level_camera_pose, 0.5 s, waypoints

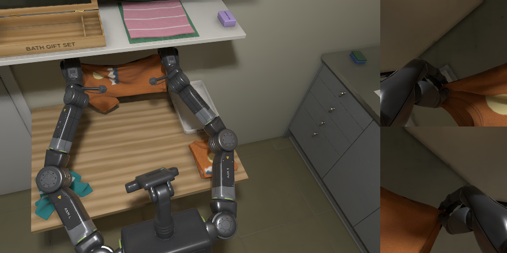R -51 869 1125, -26 56 79, -18 -83 53, 0, tips 16 47 121, 22 60 126, 5 58 125, -13 53 122, -28 55 109. L -402 870 1012, -25 56 79, 17 83 -53, 0, tips 16 -45 122, 20 -59 125, 4 -59 125, -13 -53 122, -27 -56 109. Base. Camera 1244, 7 77 63, 100 -9 0
R487717531474556579482417553000t500500500i500500500m500500500r500500500l500500500 L399718503475556579517583447000t500500500i500500500m500500500r500500500l500500500 B500500500

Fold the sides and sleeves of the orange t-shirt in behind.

R488721530474557578482418554000t503520490i498483493m500493497 L400722502475557579518582446000t503478489i499517493m500508497
